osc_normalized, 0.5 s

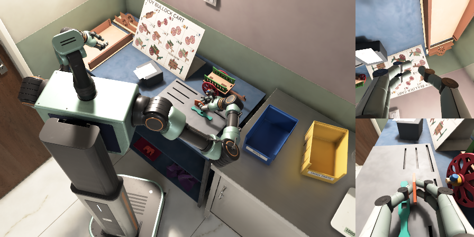R 461 -363 67, 37 67 -64, 88 -48 1, 1, tips 0 -10 146, 12 8 147, -12 8 147. L 631 219 237, 66 -31 -68, 66 69 32, 13, tips 0 16 146, 12 -14 147, -12 -15 147. Base. Camera -515 -432 1367, 55 11 -83, 21 -98 0

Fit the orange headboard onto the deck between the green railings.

[0.001, 0.000, 0.120, 0.000, 0.000, 0.000, 1.00, 0.000, 0.059, -0.033, 0.000, -0.049, -0.024, 0.000, -0.049, -0.024, 0.000, 0.000, 0.000, 0.000, 0.000, 0.000, 0.79, 0.000, 0.000, 0.000, 0.000, 0.000, 0.000, 0.000, 0.000, 0.000, 0.000, 0.000, 0.000]
